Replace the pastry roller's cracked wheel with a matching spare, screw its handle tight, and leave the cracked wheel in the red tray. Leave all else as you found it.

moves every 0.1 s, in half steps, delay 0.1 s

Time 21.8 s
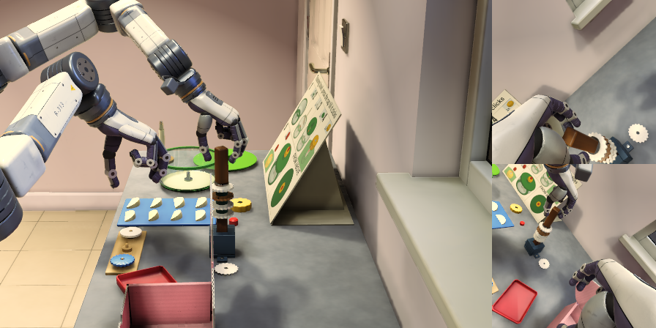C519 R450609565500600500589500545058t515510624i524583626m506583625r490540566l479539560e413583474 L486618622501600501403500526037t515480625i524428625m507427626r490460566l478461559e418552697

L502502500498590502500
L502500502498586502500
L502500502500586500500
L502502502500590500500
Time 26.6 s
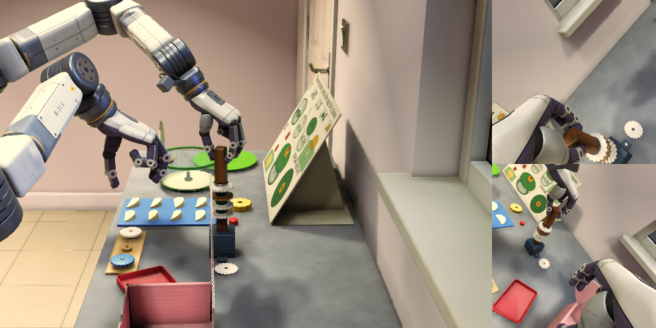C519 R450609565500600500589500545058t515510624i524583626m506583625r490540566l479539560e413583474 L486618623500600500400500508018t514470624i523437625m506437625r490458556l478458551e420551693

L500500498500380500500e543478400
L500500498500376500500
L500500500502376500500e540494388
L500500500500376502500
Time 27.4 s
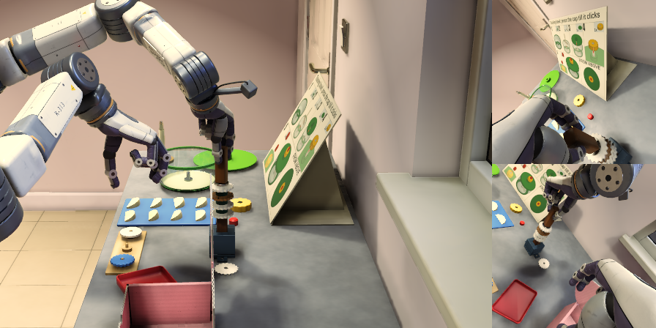C519 R450609565500600500589500545058t515510624i524583626m506583625r490540566l479539560e413583474 L486618623501600500493500400018t514470624i523437625m506437625r490458556l478458551e433553657

L500500500500398500500e515540442
L500500500500420502500t502483494i499508497m500509496e507524449
L500500500500454500500t501493498i500503499m500504499
L500500500500482500500t500501500i500499500m500499500
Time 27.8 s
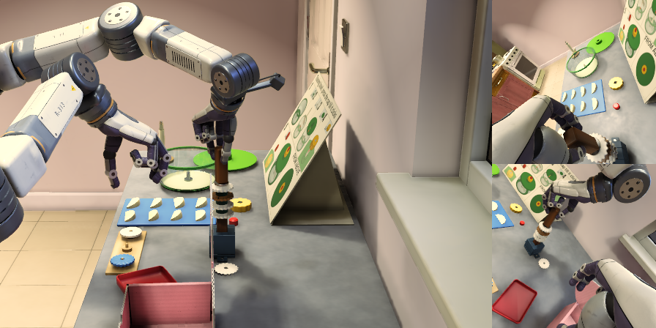C519 R450609565500600500589500545058t515510624i524583626m506583625r490540566l479539560e413583474 L486618623500600501553501415018t514470624i523437625m506437625r490458556l478458551e435558647

L498500500500518500500t500502500i500497500m500497500
L500500500500544500500t500504500i500495500m500495500e491472515
L500500500498574500500t500508500i500491500m500491500r500500503l501502502
L500498500500598500500m500493500r500501503l501502503
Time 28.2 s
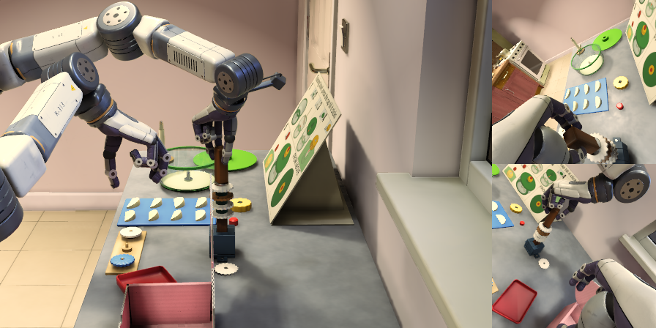C519 R450609565500600500589500545058t515510624i524583626m506583625r490540566l479539560e413583474 L487618623500600501541500409026t514473624i523433625m506433625r490458556l478458551e434554649

L500498500500614500500i500496500r500502507l501502506e476446563
L500498500500620500500t501502500l500501505
L500500502500620500500e474474593
L498500500500620500500r500500502l500500502
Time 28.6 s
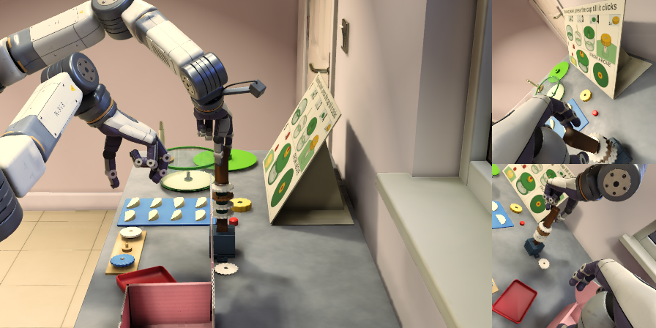C519 R450609565500600500589500545058t515510624i524583626m506583625r490540566l479539560e413583474 L487618623500600500469500405037t515479624i523427625m506427625r490460563l479461557e429546663

L500500500500620500500r500500502l500500502
L500500500500620500500
L498500500500618500500r500500502e462512606
L498500500500618500500
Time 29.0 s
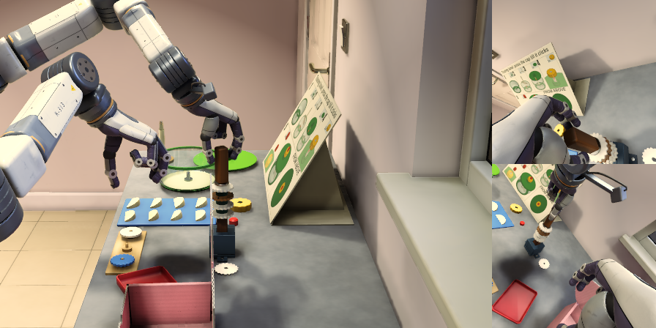C519 R450609565500600500589500545058t515510624i524583626m506583625r490540566l479539560e413583474 L487618622500600501410501456038t515480624i523427625m506427625r490460565l478461559e423547684

L500500500500614500500e462528590
L502502502500606502500
L502502502498598502500
L502502502498592502500
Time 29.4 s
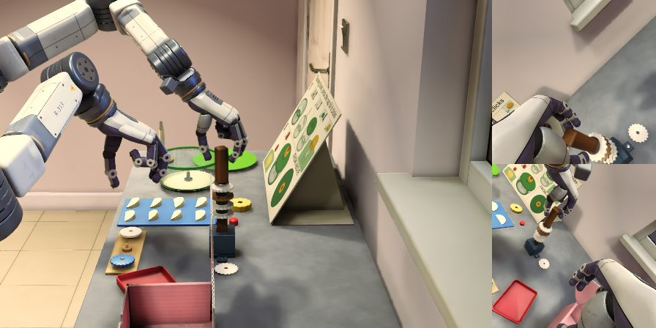C519 R450609565500600500589500545058t515510624i524583626m506583625r490540566l479539560e413583474 L486618622500600501404500527038t515480624i523427625m506427625r490460566l478461559e417553698

L502500502498588500500
L502500502500588500500
L502502502500588500500
L500502500500590500500
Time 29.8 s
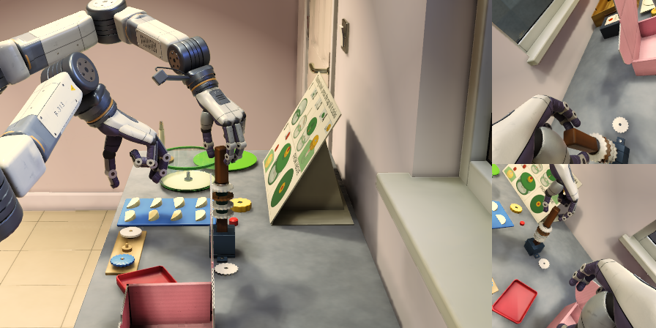C519 R450609565500600500589500545058t515510624i524583626m506583625r490540566l479539560e413583474 L486618623500600501435500576038t515480624i523427625m506427625r490460566l478461559e418564702

L500502500500598500500
L500500500500608500500
L502502500500616500500e557536422
L502502498500620500500
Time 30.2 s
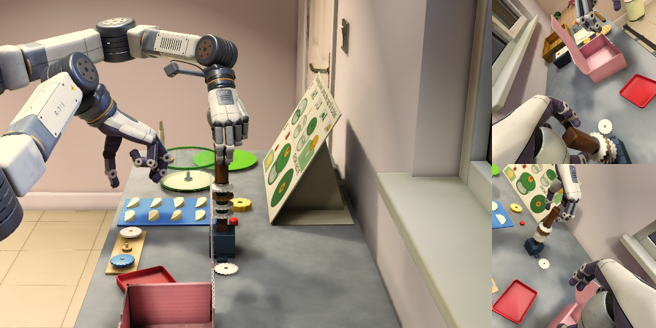C519 R450609565500600500589500545058t515510624i524583626m506583625r490540566l479539560e413583474 L486618623500600500494500600038t515480624i523427625m506427625r490460566l478461559e425574694

L500500498500622500500
L500500498502620500500t500497500i500502500m500504500e554500368
L500500498502604500500t500495500i500504500m500505500
L500500500504580500500m500505500
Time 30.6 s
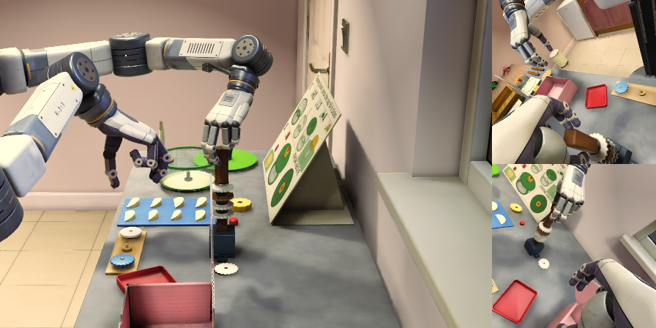C519 R450609565500600500589500545058t515510624i524583626m506583625r490540566l479539560e414583474 L486618622500600499566500575035t515478624i523428625m506429625r490460566l478461559e435575672

L498498502504548500500t500499500i500501500m501500500
L500498502504522500500t500496499i500501500m500502499
Lt500499500m500501500
Lt500496499i500502500m500503499
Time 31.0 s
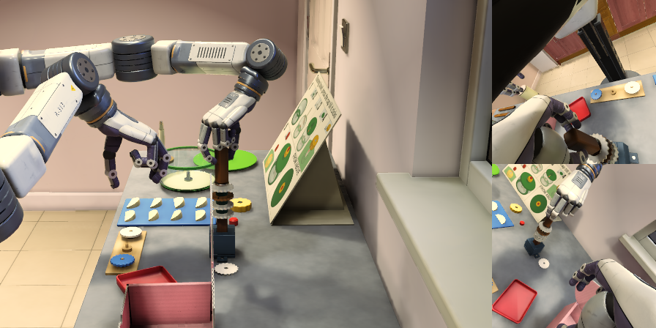C519 R450609565500600500589500545058t515510624i524583626m506583625r490540566l479539560e414583474 L486618622500600500585500552028t515474624i523431625m506432625r490460566l478461559e437575664

Lt500500501m500501501
L500500500t500497500i500504500m500504500
Lt500498501
Lt500496500i500504500m500505500
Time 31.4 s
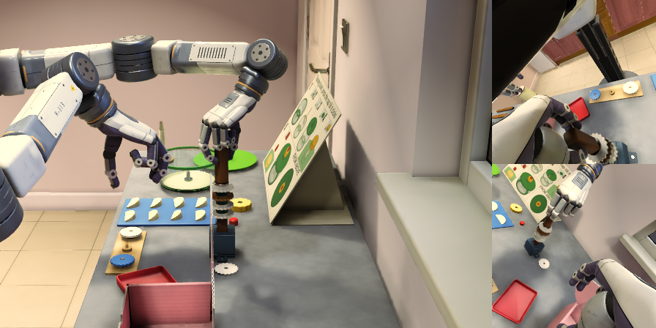C519 R450609565500600500589500545058t515510624i524583626m506583625r490540566l479539560e413583474 L486618622500600500585500552022t515472624i523435625m506435625r490460566l478461559e437575664

Lt500501500i500504500m500500501
Li500504500m500499500
Lt500496499i500501500m500502499
Lt501486497i500503499m500507498r500500498l501500499
Lt502478494i499506498m499510497r500500497l501500497
Lt502477493i499509497m499511496
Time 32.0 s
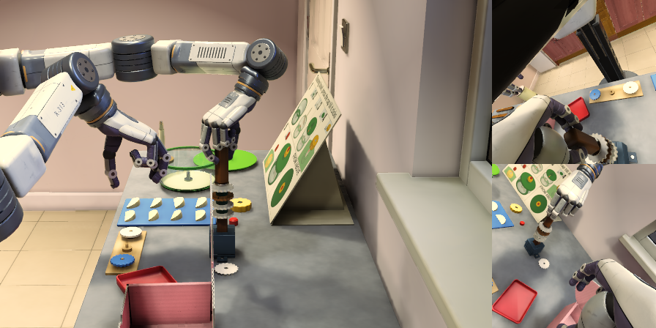C519 R450609565500600500589500545058t515510624i524583626m506583625r490540566l479539560e413583474 L486618622500600500585499553019t515471624i524437625m507437626r490460565l479461559e437575664

Li498510497m499512495r500500497
Lr500500497l501500498
Ll501500498
Lr499500497l500500498
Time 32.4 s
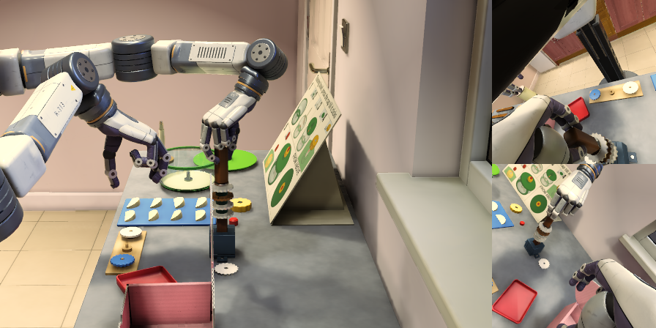C519 R450609565500600500589500545058t515510624i524583626m506583625r490540566l479539560e413583474 L486618622500600500585500553018t515470624i523437625m506437626r491460561l480461555e437575664

Ll500500498
L500500500500492500500r500499497l500500498
L500502500500472500500
L500502500498444500500r500499498l500499498e484502570
L500502502498414500500
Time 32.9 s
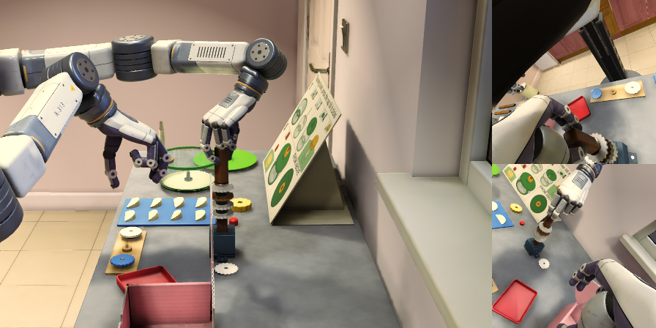C519 R450609565500600500589500545058t515510624i524583626m506583625r490540566l479539560e413583474 L486618622500600501579499561018t515470624i523437625m506437625r491459558l479461553e436575670

L500502502500392500500
L500502502500382500500r500499499l500499499e445496626
L500502500498380500500
L500502500498382498500e441470596
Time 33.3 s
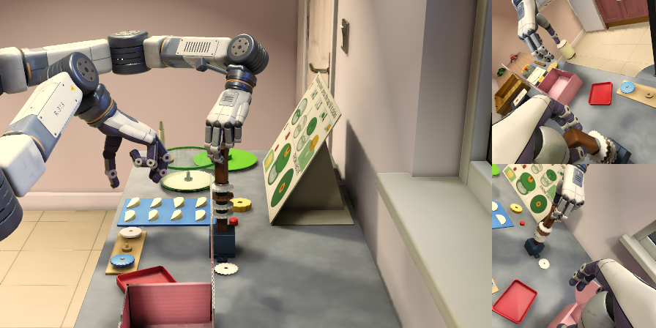C519 R450609565500600500589500545058t515510624i524583626m506583625r490540566l479539560e413583474 L486618622500600501522499598018t515470624i523437625m506437625r490459557l478459551e427574692

L500502500498386498500t501479493r499498499l500499500e443448574
L500502500500396498500
L500502500500404500500
L500502500500410500500e474428504
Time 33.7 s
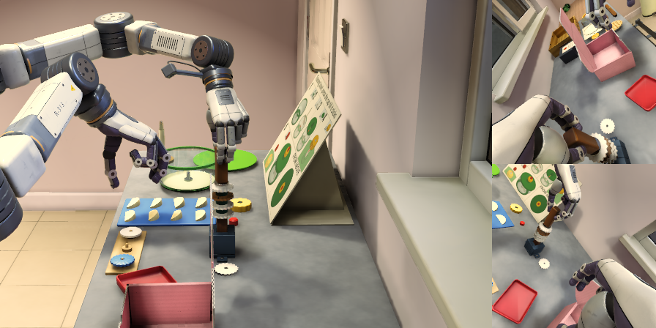C519 R450609565500600500589500545058t515510624i524583626m506583625r490540566l479539560e413583474 L486618622500600501452499588018t515470624i523437625m506437625r490457556l478458551e418564702

L500502500498412500500
L498502500500414500500
L498502500500410500500e508476477
L500502500500402500500e525508472
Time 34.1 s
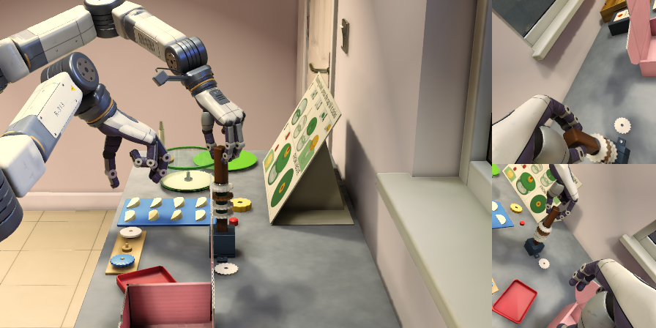C519 R450609565500600500589500545058t515510624i524583626m506583625r490540566l479539560e413583474 L486618623500600500412500548018t515470624i523437625m506437625r490457556l478458551e416553699

L502502500500392500500
L502502500500386500500
L502502498500382500500
L502502498500378500500e545484397
